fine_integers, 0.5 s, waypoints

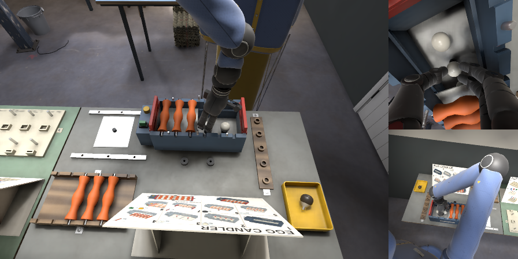R 539 -10 895, 3 -16 -99, 99 -15 5, 22, tips 0 -23 177, 15 21 178, -15 22 178. Base. Camera 1013 112 1570, -52 -20 -83, -34 94 -2
53945,-1044,89469,22741,19536,-1213,2246,0,-2341,17668,1517,2140,17805,-1517,2170,17773,0,0,0

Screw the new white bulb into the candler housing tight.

53943,-1104,89347,21296,21820,-1218,2283,0,-2307,17642,1517,2061,17812,-1517,2177,17768,0,-1,-5
